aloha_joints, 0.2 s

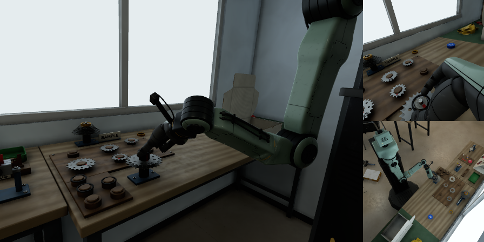R joints -91 0 114 -54 -97 124, 272 439 92, 38 58 -72, 83 -56 -1, 23, tips 20 26 149, 20 84 150, 8 53 81, -14 50 72. Torso joints 642. Base. Camera -327 555 331, 91 -35 -23, -34 -94 6
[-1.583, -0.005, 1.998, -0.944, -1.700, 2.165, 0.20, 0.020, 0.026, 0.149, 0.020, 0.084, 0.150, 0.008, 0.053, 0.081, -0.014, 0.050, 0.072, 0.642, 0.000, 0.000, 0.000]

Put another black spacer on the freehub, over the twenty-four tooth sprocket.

[-1.585, -0.008, 1.991, -0.944, -1.696, 2.174, 0.07, 0.020, 0.032, 0.147, 0.020, 0.080, 0.149, 0.008, 0.053, 0.081, -0.014, 0.050, 0.072, 0.642, 0.000, 0.000, 0.000]
